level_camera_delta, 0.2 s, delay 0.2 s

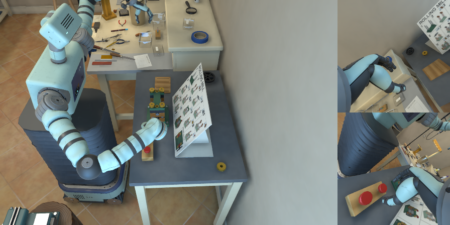R -102 988 718, 3 100 7, -47 -4 88, 32, tips 12 8 104, 13 71 105, 5 36 62. L -137 731 1309, 0 100 0, -99 0 -14, 48, tips 13 -9 104, 17 -69 106, 4 -70 105. Base. Camera 1113, 0 75 66, 100 0 0

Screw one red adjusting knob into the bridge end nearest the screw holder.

R497529466491496508499t500500500i500500500m500500500 L499499500500500500501t500500500m500500500 B500500500
